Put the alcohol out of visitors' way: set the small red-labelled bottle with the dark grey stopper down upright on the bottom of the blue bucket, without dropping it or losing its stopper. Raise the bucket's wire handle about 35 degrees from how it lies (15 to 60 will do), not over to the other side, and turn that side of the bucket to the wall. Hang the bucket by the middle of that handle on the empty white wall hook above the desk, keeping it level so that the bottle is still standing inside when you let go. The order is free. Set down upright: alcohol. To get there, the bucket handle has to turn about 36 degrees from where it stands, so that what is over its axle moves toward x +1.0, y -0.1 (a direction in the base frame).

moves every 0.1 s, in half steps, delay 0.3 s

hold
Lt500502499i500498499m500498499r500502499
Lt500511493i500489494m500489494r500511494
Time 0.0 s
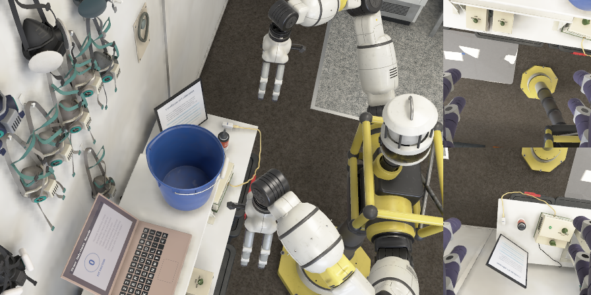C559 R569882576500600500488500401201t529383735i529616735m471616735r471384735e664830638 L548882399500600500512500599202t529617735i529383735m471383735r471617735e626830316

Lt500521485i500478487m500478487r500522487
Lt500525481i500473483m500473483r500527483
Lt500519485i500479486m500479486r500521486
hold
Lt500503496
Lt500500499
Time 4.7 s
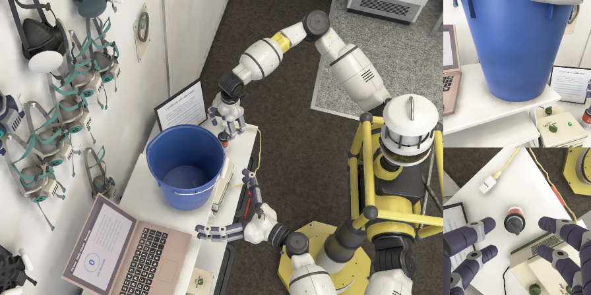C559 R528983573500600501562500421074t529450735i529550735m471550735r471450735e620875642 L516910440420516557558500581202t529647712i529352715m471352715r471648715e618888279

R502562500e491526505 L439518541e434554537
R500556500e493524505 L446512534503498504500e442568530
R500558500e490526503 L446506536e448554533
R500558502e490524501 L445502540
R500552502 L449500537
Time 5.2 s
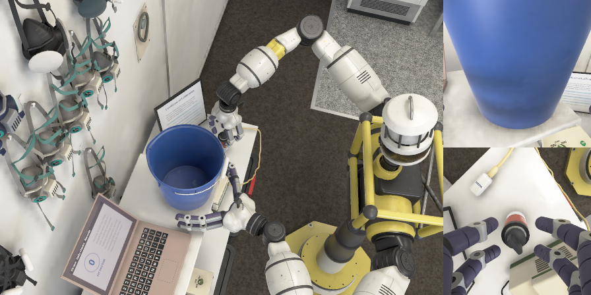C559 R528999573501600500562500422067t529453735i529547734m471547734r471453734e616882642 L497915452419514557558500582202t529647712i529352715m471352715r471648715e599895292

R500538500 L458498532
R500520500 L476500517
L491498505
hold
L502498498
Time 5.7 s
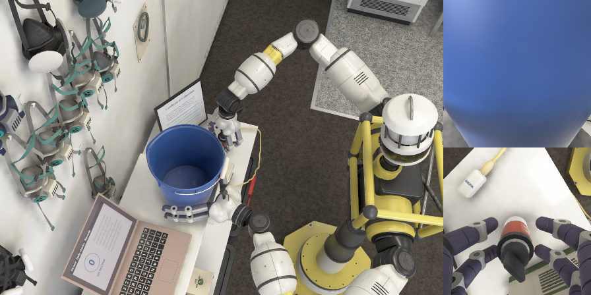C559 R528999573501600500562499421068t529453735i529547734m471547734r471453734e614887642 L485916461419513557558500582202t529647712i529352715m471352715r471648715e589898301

hold
hold
hold
L502498500
hold
hold
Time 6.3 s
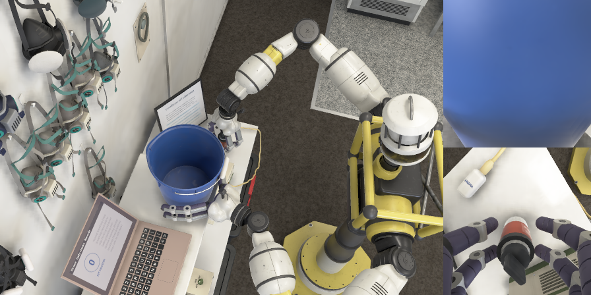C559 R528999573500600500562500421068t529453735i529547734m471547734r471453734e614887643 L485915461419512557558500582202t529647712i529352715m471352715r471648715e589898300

hold
Rt500505500i500495500m500495500r500505500 Lt500495505i500506502m500506502r500494502
hold
Rt500505500i500495500m500495500r500505500 Lt500495505i500505502m500505502r500495502
Rt500505500i500495500m500495500r500505500 Lt500495504i500505503m500505503r500495503
Rt500505500i500495500m500495500r500505500 Lt500495504i500505504m500505504r500495504
Rt500505500i500495500m500495500r500505500 Lt500495504
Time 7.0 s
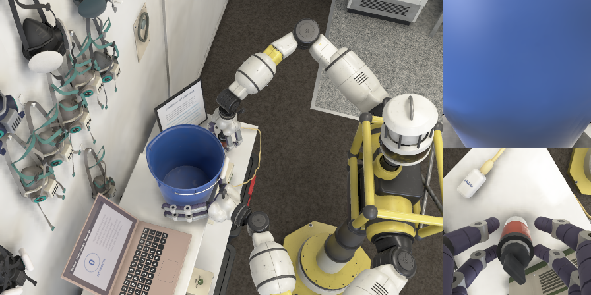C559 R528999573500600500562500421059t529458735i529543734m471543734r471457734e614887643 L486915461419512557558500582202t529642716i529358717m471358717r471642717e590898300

Rt500505500i500495500m500495500r500505500 Lt500496504i500506505m500506505r500494505
Rt500505500i500495500m500495500r500504500 Lt500496503i500506505m500506505r500494505
Rt500505500i500496500m500495500r500504500 Lt500501500i500506505m500506505r500493505
Rt500505500i500496500m500496500r500504500 Lt500502498i500507504m500507504r500493504
Rt500505500i500496500m500496500r500505500 Li500507504m500507504r500494504
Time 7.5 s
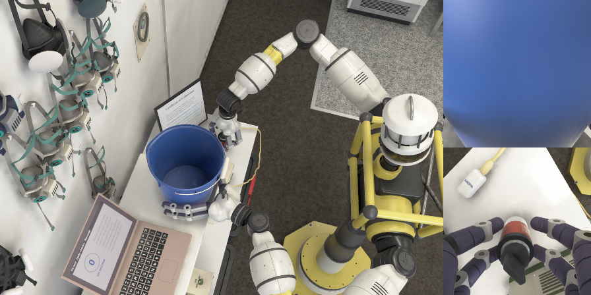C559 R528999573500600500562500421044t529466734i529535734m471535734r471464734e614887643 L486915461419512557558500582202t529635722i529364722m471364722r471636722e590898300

Rt500505500i500496500m500496500r500505500 Li500506504m500506504r500495504
Rt500505500i500496500m500496500r500505500 Li500499500m500504503r500496503
Rt500505500i500496500m500501500r500499500 Li500498499m500504503r500494503
Rt500499500i500496500m500501500 Lm500505503r500494503
Rt500499500i500496500 Lm500506503r500495503
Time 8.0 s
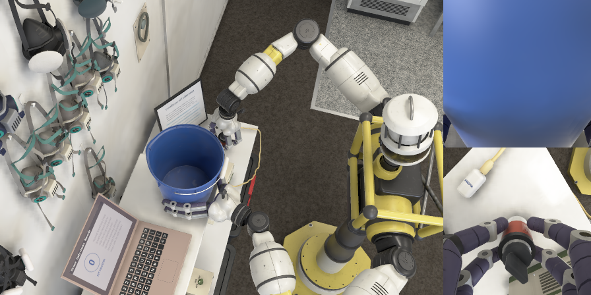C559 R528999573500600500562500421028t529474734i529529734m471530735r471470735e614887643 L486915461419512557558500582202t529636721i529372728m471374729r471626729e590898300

Ri500496500 Lm500506503r500501499
Ri500496500 Lm500505503r500502499
Rt500501500i500499500m500499500r500501500 Lm500504502
Rt500507498i500491497m500489497r500511497 Lm500505501
Rt500511496i500486494m500484495r500517495 Lt500495504i500506502m500504501r500496501
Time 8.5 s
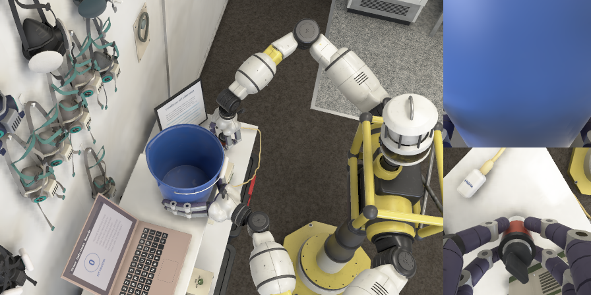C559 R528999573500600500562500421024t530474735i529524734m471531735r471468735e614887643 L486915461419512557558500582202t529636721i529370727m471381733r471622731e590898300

Rt500512495i500483493m500482493r500519493 Lt500488507i500517507m500515505r500485506
Rt500512495i500481492m500479492r500522492 Lt500480509i500529510m500528508r500471509
Rt500513495i500480492m500478492r500523491 Lt500477508i500536510m500540509r500461510
Rm500477492r500524491 Lr500461510
Ri500480492m500477491r500525491 Li500532509
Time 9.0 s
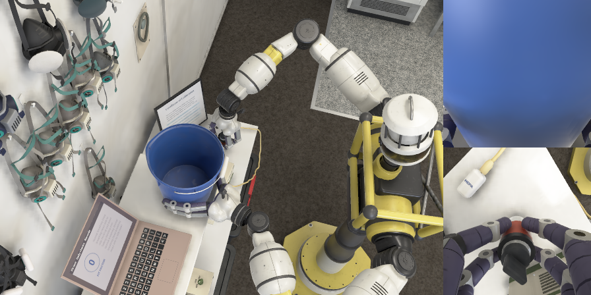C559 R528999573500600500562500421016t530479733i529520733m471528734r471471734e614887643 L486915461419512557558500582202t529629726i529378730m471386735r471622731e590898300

Rt499513495i500479491m500476491r500525490 Lt500483506
Rr500526490 Lm500537507r500463509
Ri500478491m500475491r500527490
R500490500t499514494i500477490m500474490r500528489 L500494500
R500476500 L502480502500502500500
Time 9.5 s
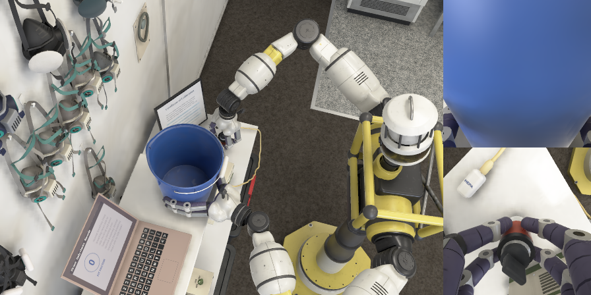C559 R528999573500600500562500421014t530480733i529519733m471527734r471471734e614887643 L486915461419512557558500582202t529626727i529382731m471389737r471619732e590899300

R500454500t499515494i500476490m500473489r500529489e508478499 L515466506500506500500
R500434500i500476489r500530488e512468498 L540458511500512500500
R502420498t499517492i500473487m500469487r500533486e514464498 L567466517500518500500e523504473
R502414500e516464498 L584482523500524500500e524534467
R502414498i500473488e516466496 L595494528500530500500e523544465
